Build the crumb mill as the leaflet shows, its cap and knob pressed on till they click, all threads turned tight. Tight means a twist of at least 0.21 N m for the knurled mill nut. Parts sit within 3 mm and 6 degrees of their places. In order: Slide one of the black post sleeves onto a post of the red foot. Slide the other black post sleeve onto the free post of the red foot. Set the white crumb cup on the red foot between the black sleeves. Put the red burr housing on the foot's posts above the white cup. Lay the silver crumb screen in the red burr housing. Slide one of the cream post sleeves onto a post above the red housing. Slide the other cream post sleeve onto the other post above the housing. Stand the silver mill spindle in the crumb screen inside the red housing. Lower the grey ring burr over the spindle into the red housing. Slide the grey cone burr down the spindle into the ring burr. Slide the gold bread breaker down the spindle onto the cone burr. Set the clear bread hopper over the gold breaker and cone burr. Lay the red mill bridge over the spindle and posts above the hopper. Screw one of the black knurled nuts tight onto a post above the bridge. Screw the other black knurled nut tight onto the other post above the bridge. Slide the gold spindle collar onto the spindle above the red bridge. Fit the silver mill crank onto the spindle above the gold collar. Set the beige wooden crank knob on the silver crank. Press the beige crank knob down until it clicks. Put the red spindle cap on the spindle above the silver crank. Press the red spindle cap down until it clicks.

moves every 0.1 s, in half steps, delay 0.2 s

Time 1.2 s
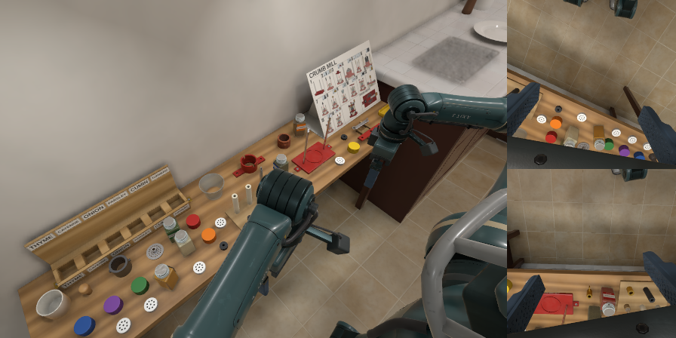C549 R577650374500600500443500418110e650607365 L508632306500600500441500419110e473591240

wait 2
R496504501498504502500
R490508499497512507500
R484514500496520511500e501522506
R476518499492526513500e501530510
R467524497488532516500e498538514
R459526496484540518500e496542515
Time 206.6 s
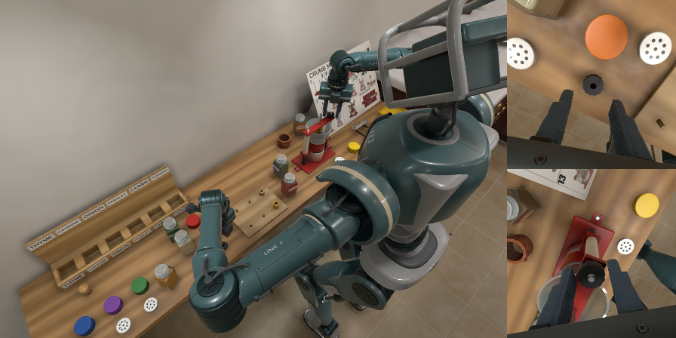C549 R568676468500600500597500477036e641631483 L467714360500600500558500581041e479631290

R518466514500478500500 L500552502
R527484520500468500500 L500540500
R529496522500464500500 L500526500
R531504522500462500500 L500514500
R531508522500460500500 L500506500500500500476
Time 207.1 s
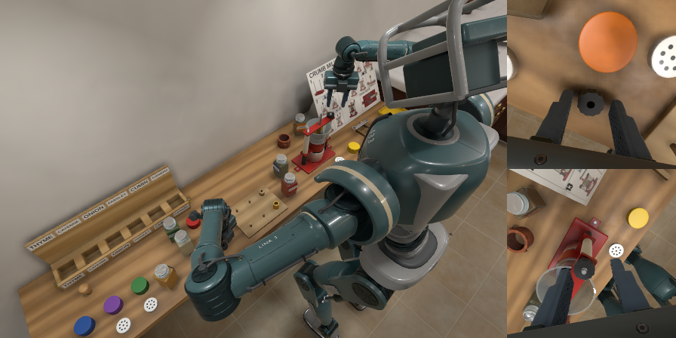C549 R572668472500600500600500497043e646628482 L466725361500600500558500582041e476633295

R529512522500460500500 L500500500
R527516520500460500500
R525522521500460500500
R525524519500460500500
R525526519500462500500
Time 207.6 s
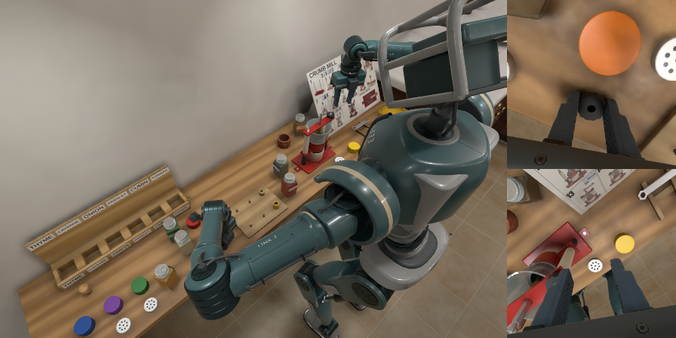C549 R580672478500600500593500536043e654630480 L466725361500600500558500582027e476633295

R525528519500462500500
R523528519502460500500
R523528519502460500500 L502498502
R525526519500460500500 L514482514
R525526519500462500500 L529464532
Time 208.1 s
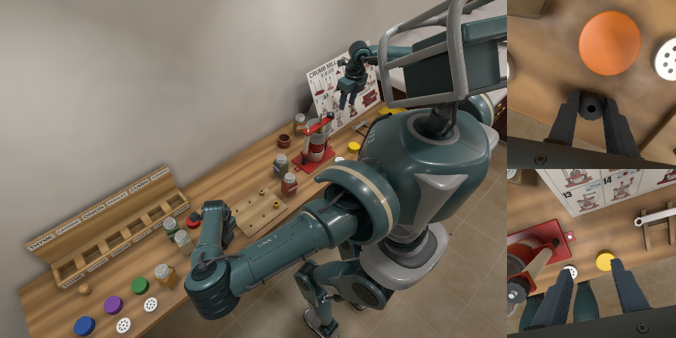C549 R586679482500600500577500564043e661632478 L467725361500600500558500582027e476633295

R525526519500462500500 L546454552e482490529
R525526519500460500500e523498491 L558454566e477490550
R525528519500460500500 L565454573
R525526517500460500500 L569456573500500500500
R525528517500460500500 L567456575
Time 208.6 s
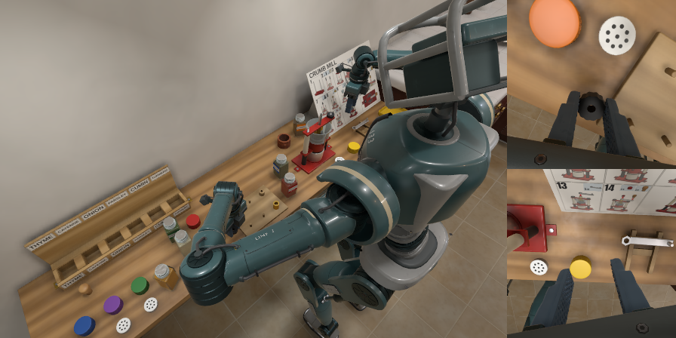C549 R592686487500600500550500587043e667633475 L479715374500600500558500582027e471632304

R523526519500462500500 L567456575
R523526519500462500500 L567454573
R525526519500460500500 L567454573
R525526519500460500500 L567454573e490482598
R525528519500460500500 L567456575e499478603
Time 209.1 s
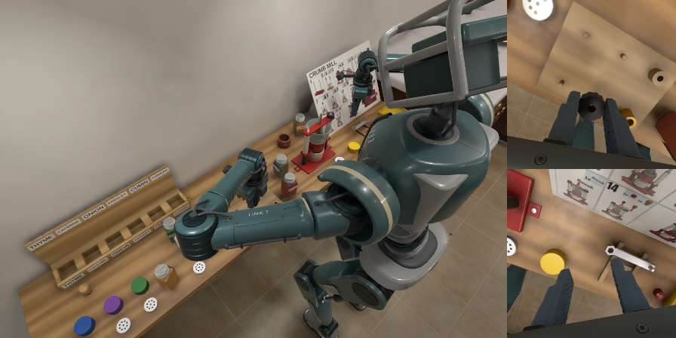C549 R599693492500600500513500599043e671634473 L499701395500600500558500582027e466630326

R525528519500460500500 L567456575e504476600
R525528519500462500500 L567456573
R525524519500462502500 L567454573502502500500
R525526517500460500500 L567456573
R525526519502460500500 L567454573
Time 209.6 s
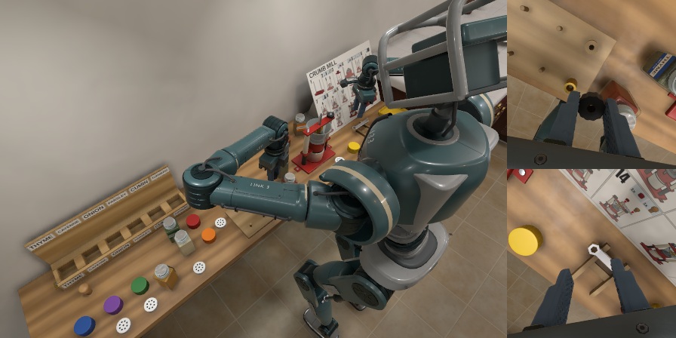C549 R605700496500600499482501598043e675635470 L515691412500600500558500581027e468624353

R523528519500460500500 L567454573
R525526517500460500500 L567454573
R523526517500462500500 L567456573e552472581
R520522513500468500500 L567456573
R516516512500476500500 L565456571
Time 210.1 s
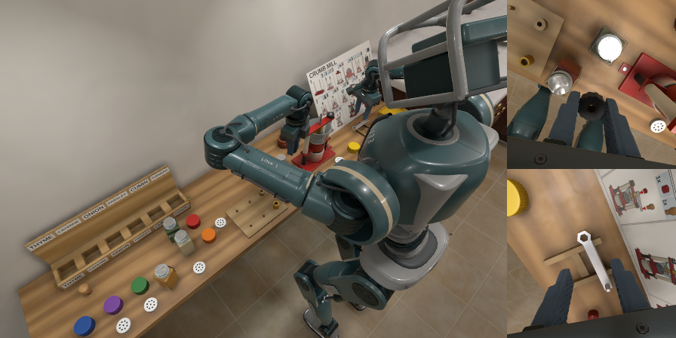C549 R611707501500600500448500585043e677635469 L532679431500600500559500581027e480619377

R509508507500486500500 L553462559
L541472545
L522484525
hold
L500500500500500498500
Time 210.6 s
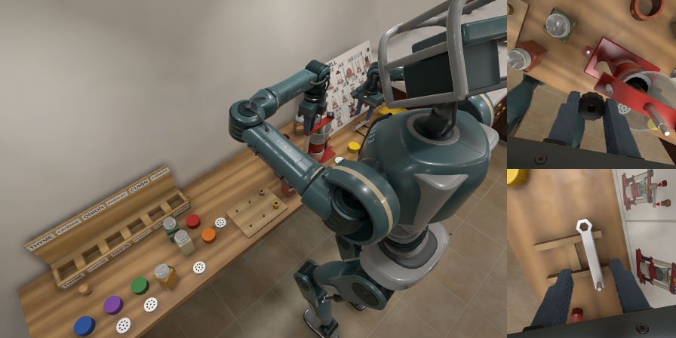C549 R614709502500600500438500579043e678635468 L545671444500600500559500581027e492614390

hold
hold
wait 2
L498502500
hold
hold
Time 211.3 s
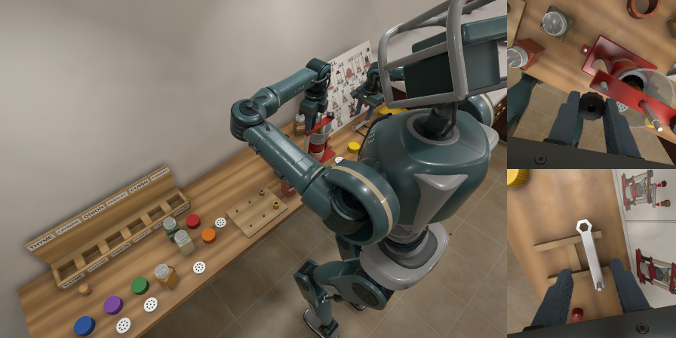C549 R613709502500600500439500579043e678635468 L545671444501600500559500581027e492615390

hold
L500502512
L499506524
L499512522
L500514514502500500500
L499510506
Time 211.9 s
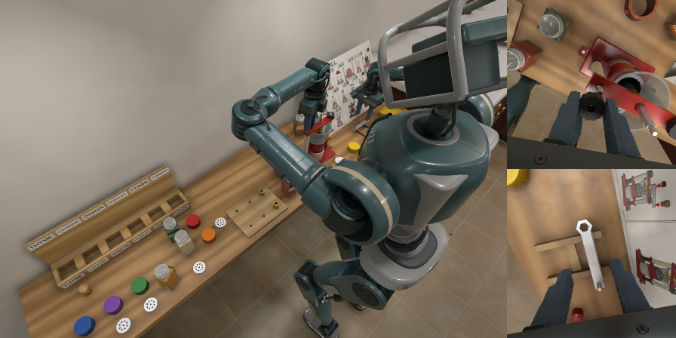C549 R613709502500600500439500579043e678635468 L545672448501600499559500581027e494616391

hold
hold
hold
L500506500
L500512500
L500514500
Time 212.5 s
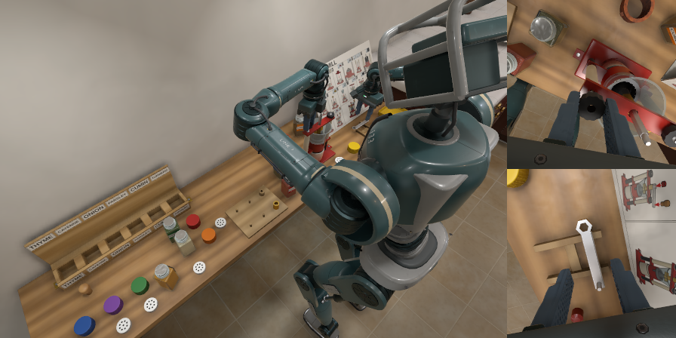C549 R613709502500600500439500579043e678635468 L545674448501600500559499581027e494617392

L500512500
L500508500
hold
hold
hold
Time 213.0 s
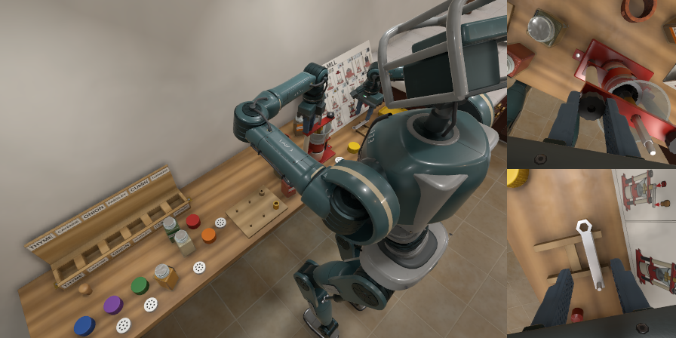C549 R613709502500600500439500579043e678635468 L545676448501600500559499581027e494618392

L500506500
L500512500500508502500
L500512500500548502500
L500506500500590500500
L500506500500612500500
L500506500500616500500
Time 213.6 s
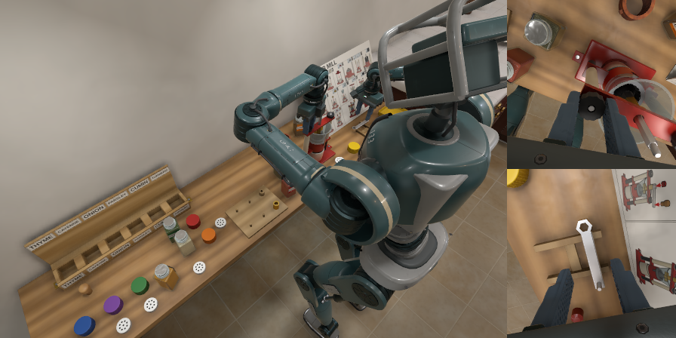C549 R613709502500600500439500579043e678635468 L545678448500600501575499566027e494619392

L500506500500618500500
L500506500498618500500
L500506500498618500500
L500504500500618500500
L500504500500618500500
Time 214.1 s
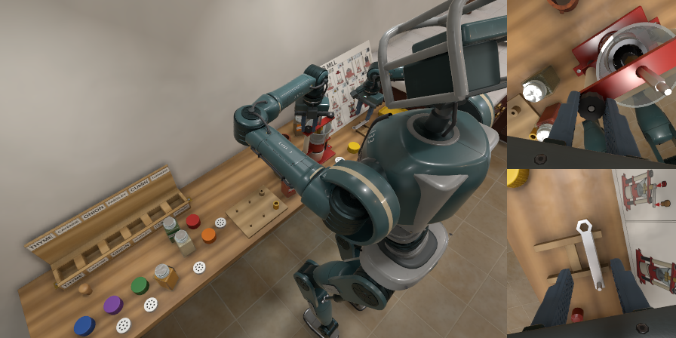C549 R613709502500600500439500579043e678635468 L545678448501600500595500470027e493621392

L500504500500618500500
L500504500500618500500
L500504500500618500500
L500504500500618500500
L500504500500618500500
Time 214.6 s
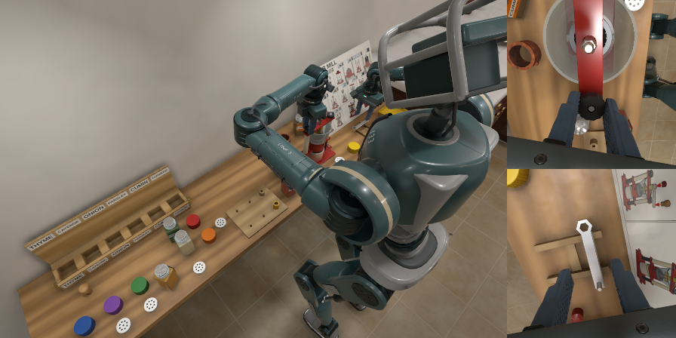C549 R613709502500600500439500579043e678635468 L545678448501600500511500401027e493623392

L500504500500618500500
L500504500500618500500
L500504500500618500500
L500504500500618500500
L500504500500618500500
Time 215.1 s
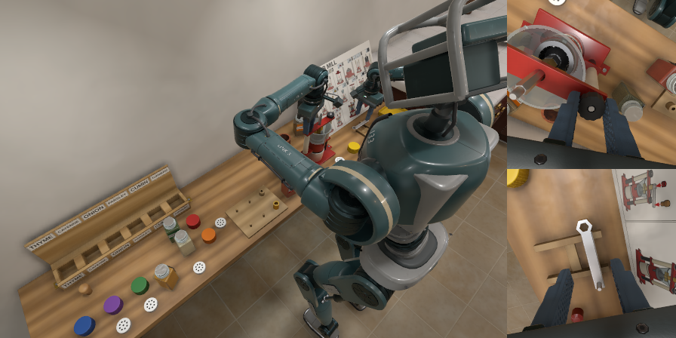C549 R613709502500600500439500579043e678635468 L545678448501600500426501433027e493625392

L500504500500610500500
L500504500500570500500
L500504500500528500500
hold
hold
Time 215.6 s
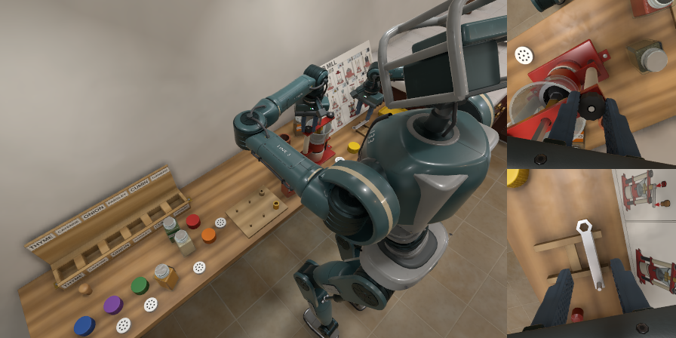C549 R613709502500600500439500579043e678635468 L545678448501600500400501509027e493625392

L500504500500500500510
L500504500500500500508
hold
hold
L500500500500492500500
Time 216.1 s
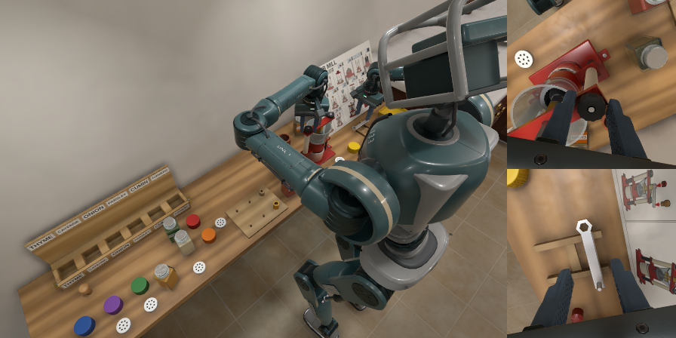C549 R613709502500600500439500579043e678635468 L545678448501600500400501510035e493626392

L500500500500454500500
L500500500500412500500
L500500500500390500500
L500500500500384500500
L500500500500382500500
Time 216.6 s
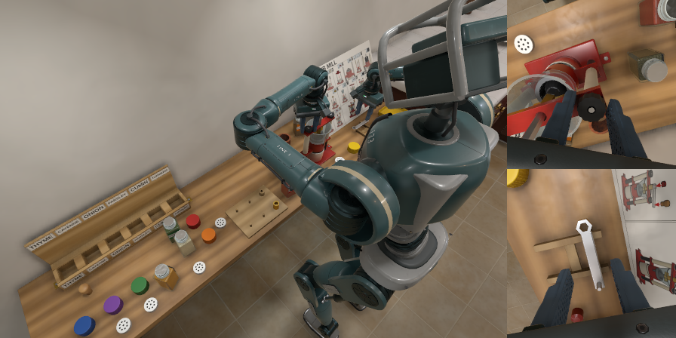C549 R613709502500600500439500579043e678635468 L545678448501600500409501459035e493625392

L500500500500384500500e502488502
L500500500500384500500
L500498500502384500500
L500500500500384500500
L498500500500384500500
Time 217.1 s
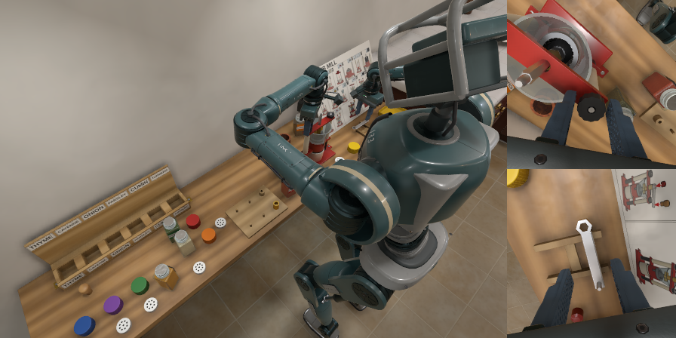C549 R613709502500600500439500579043e678635468 L545678448501600500490500401035e493623392

L500500500500382500500
L500500500500382500500
L500500500500384500500
L500500500500384500500
L500500500500384500500
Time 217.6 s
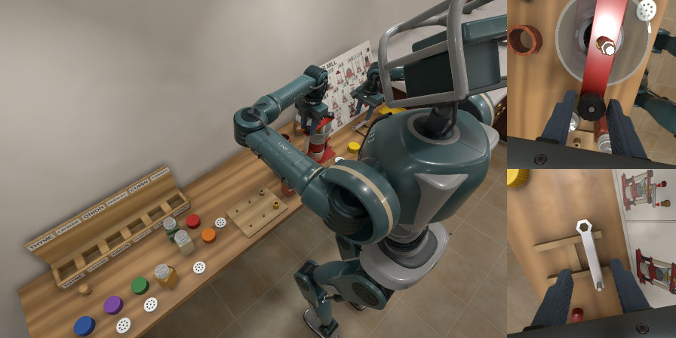C549 R613709502500600500439500579043e678635468 L545678448501600500575500433035e493622392

L500500500500384500500
L500500500500382500500
L500500500500382500500
L500500500500384500500
L500500500500384500500e504484501
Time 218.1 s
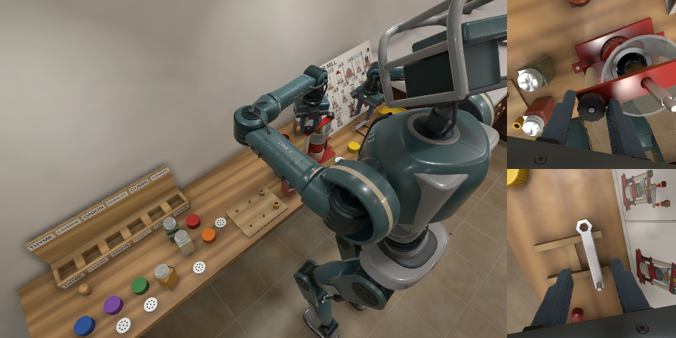C549 R613709502500600500439500579043e678635468 L545678448501600500591499541035e493621392

L500500500500384500500
L500500500500392500500
L500500500500430500500
L500500500500472500500
hold
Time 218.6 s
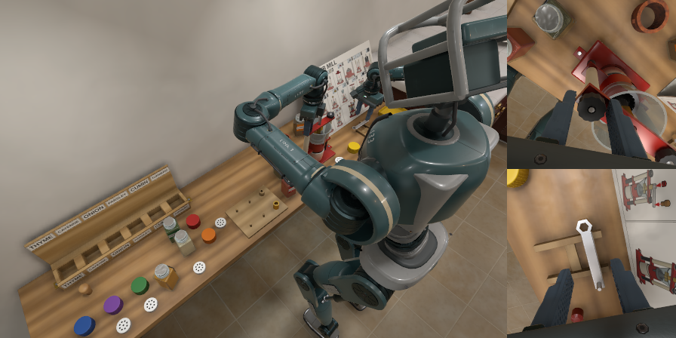C549 R613709502500600500439500579043e678635468 L545678448501600500526499596035e494618392

L500500500500500500481
hold
hold
hold
L500500500500508500500
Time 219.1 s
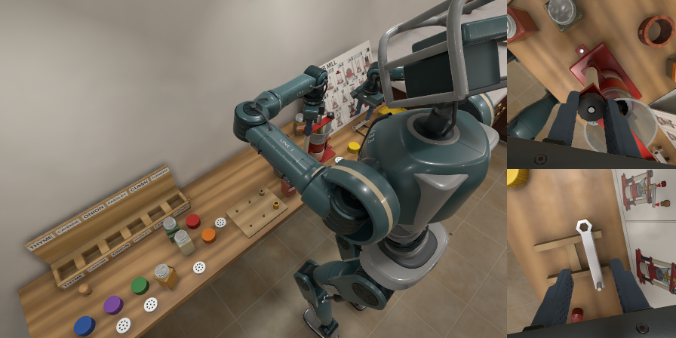C549 R613709502500600500439500579043e678635468 L545678448501600500521499598027e494618392

L500500500500546500500
L500500500500588502500
L500500500500612502500
L500500500500616500500
L500500500500616500500
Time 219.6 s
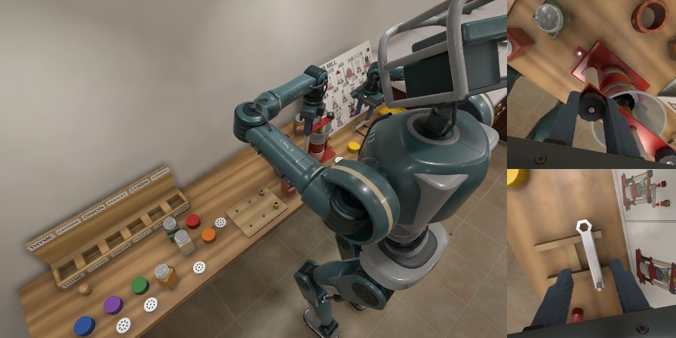C549 R613709502500600500439500579043e678635468 L545678448500600500559499581027e494619392

L500500500500618500500
L500500500500618500500
L500500500500616500500
L500500500500616500500
L500500500500616500500
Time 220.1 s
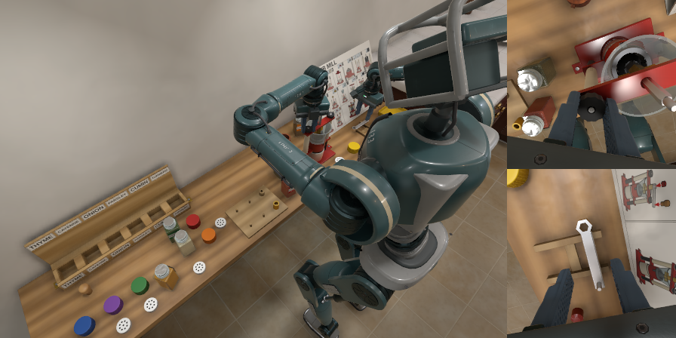C549 R613709502500600500439500579043e678635468 L545678448501600501598499479027e493621392

L500500500500616502500
L500500500500618502500
L500500500500618500500
L500500500500616500500
L500498500500616500500
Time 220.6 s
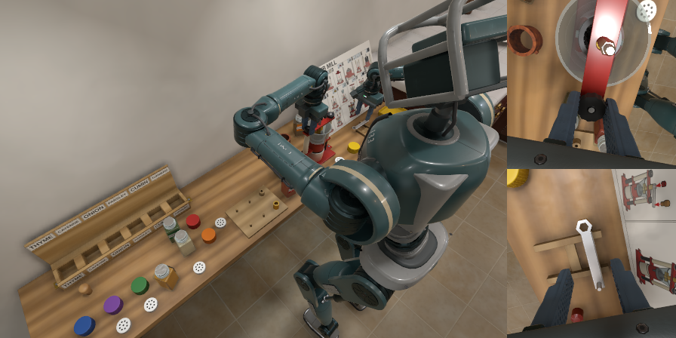C549 R613709502500600500439500579043e678635468 L545678448501600500531500405027e493623392

L500498500500618500500
L500498500500618500500
L500498500500616502500
L500498500500616502500
L500498500500616500500
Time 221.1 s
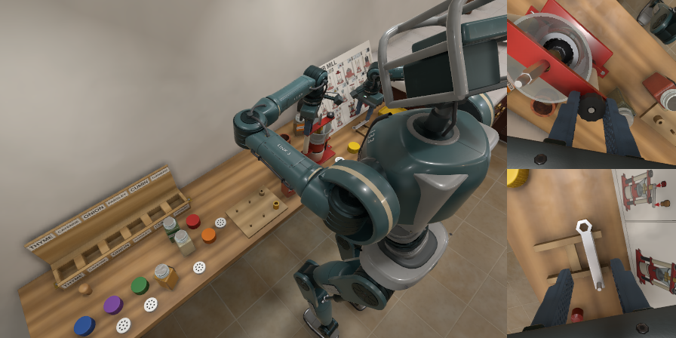C549 R613709502500600500439500579043e678635468 L545678448501600500434501425027e493624392

L500498500500616500500
L500498500500610500500
L500498500500572500500
hold
hold
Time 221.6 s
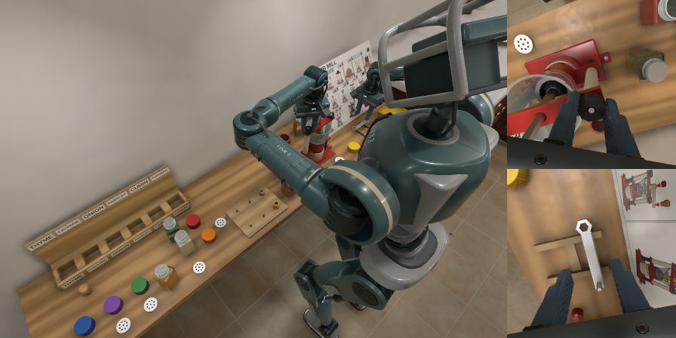C549 R613709502500600500439500579043e678635468 L545678448501600501400501508027e493625392

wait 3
L500496500
hold
hold
L500496500500500500510
L500496500500500500508
hold
hold
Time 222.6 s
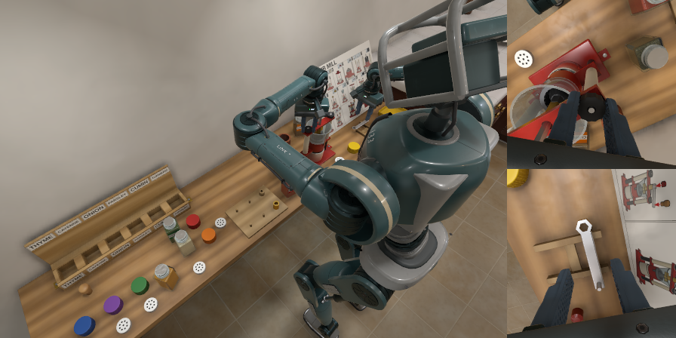C549 R613709502500600500439500579043e678635468 L545678448501600501400501510034e493625392

L500502500500476500500
L500500500500432500500
L500500500500398500500
L500500500500384500500
L500500500500382500500
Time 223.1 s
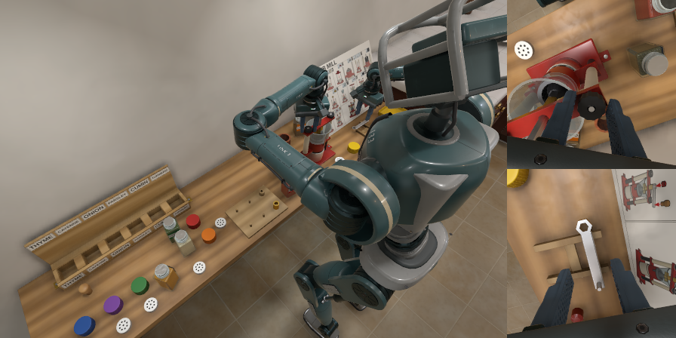C549 R613709502500600500439500579043e678635468 L545678448501600501405501469035e493625392

L500500500500384500500
L500500500500384500500
L500500500500384500500
L500500500500384500500e500486498
L500500500500384500500
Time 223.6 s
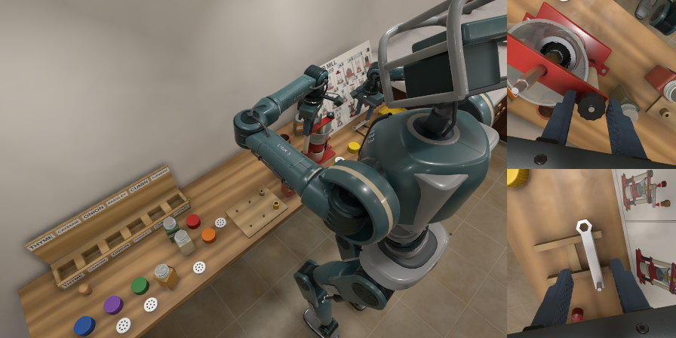C549 R613709502500600500439500579043e678635468 L545678448500600500469500405035e493624392

R500500500 L500500500500382500500
L500500500502382500500
L500500500502384500500
L500500500500384500500
L500500500500384500500
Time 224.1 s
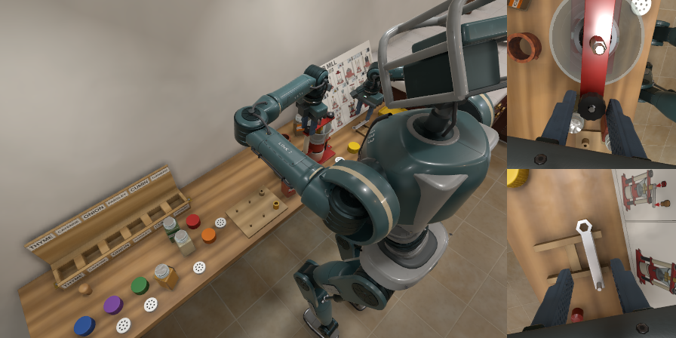C549 R613709502500600500439500579043e678635468 L545678448500600501574500433035e493621392

L500500500500384500500
L500500500500384500500
L500498500500382500500
L500498500500382500500
L500500500502384500500
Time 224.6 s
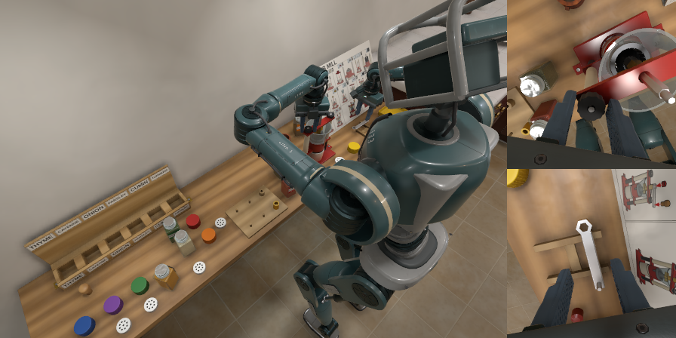C549 R613709502500600500439500579043e678635468 L545678448500600500598500521035e494620392

L500502500500384500500
L500500500500384500500
L500500500500408500500
L500500500500452500500
L500500500
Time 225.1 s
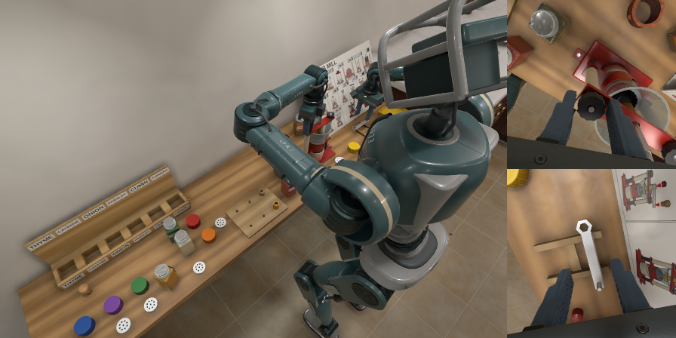C549 R613709502500600500439500579043e678635468 L545678448500600500527500596035e494618392

hold
L500500500500502500481
hold
L500500500
hold
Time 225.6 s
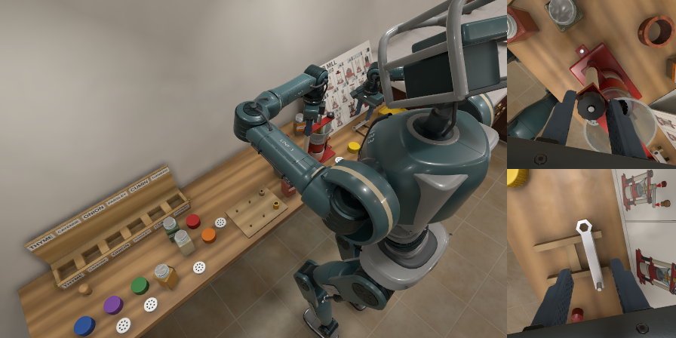C549 R613709502500600500439500579043e678635468 L545678448500600500521500598029e494618392

hold
hold
L500500500500524500500
L500500500500568500500
L500500500500602500500
L500500500500616500500
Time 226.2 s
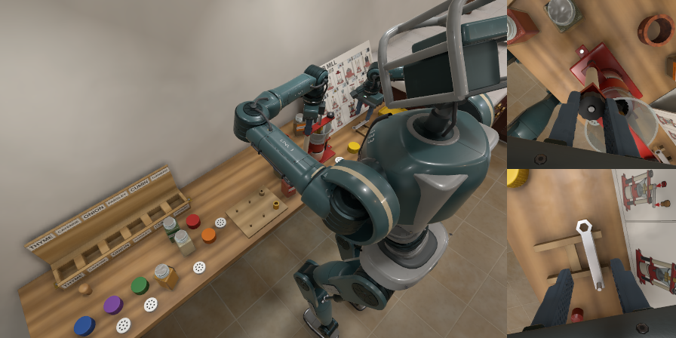C549 R613709502500600500439500579043e678635468 L545678448500600500533500594026e494618392

L500500500500618500500
L500500500500616500500
L500500500500616500500
L500500500500616500500
L500500500500618500500
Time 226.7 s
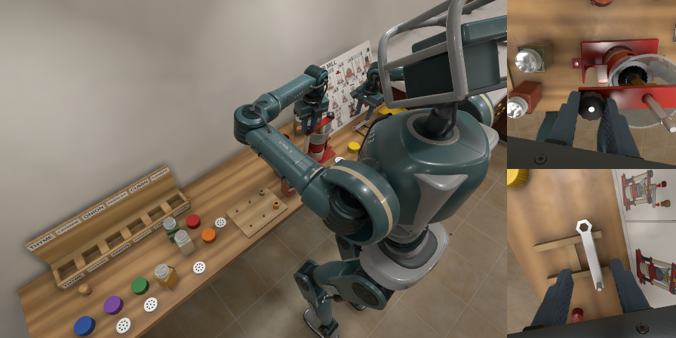C549 R613709502500600500439500579043e678635468 L545678448500600500598499521026e493621392

L500500500500618500500
L500500500500616500500
L500500500500616500500
L500500500500616500500
L500500500500616500500
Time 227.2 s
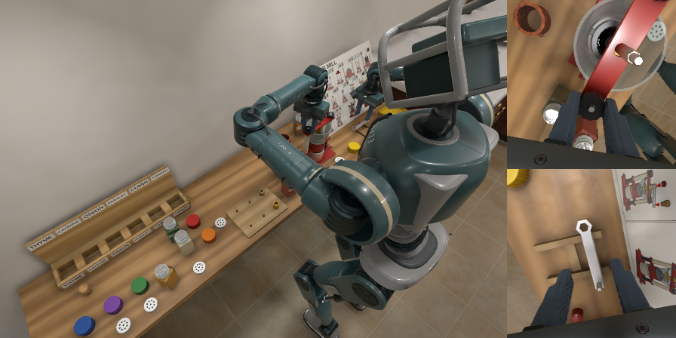C549 R613709502500600500439500579043e678635468 L545678448501600500567500426026e493623392

L500498500500618500500
L500498500500618502500
L500498500500616502500
L500498500500616500500
L500498500500618500500
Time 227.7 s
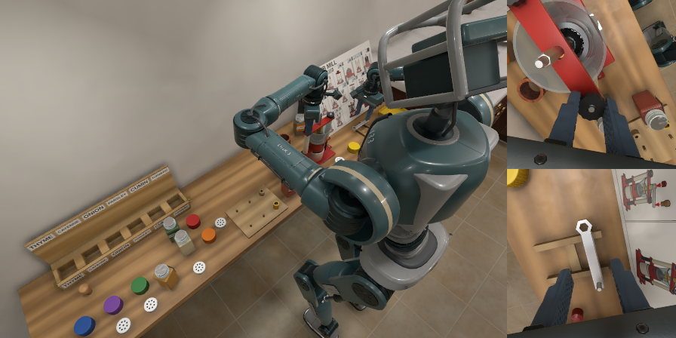C549 R613709502500600500439500579043e678635468 L545678448500600500460500408026e493624392

L500498500500618500500
L500498500500616500500
L500498500500616500500
L500498500500592500500
L500498500500548500500
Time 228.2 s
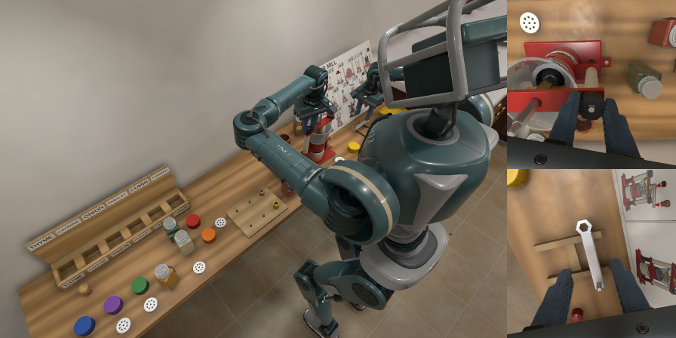C549 R613709502500600500439500579043e678635468 L545678448501600501402501478026e493625392

hold
hold
L500498500500500500510
L500498500500500500509
hold
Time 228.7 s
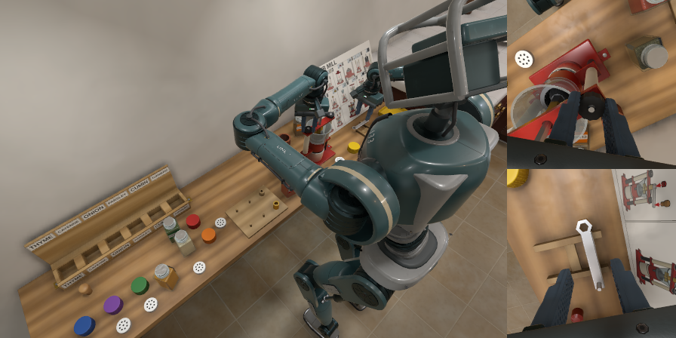C549 R613709502500600500439500579043e678635468 L545678448501600501401501510026e493626392

hold
L500502500500492500500
L500502500500452500500
L500500500500410500500
L500500500500390500500
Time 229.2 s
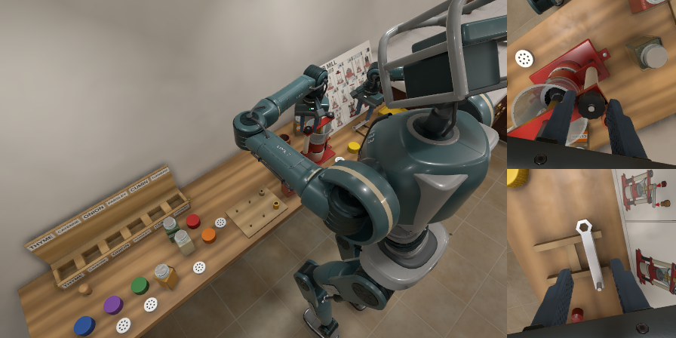C549 R613709502500600500439500579043e678635468 L545678448501600501400501497035e493625392

L500500500500384500500
L500500500500384500500
L500498500500384500500e502490502
L500500500500384500500
L500500500500382500500
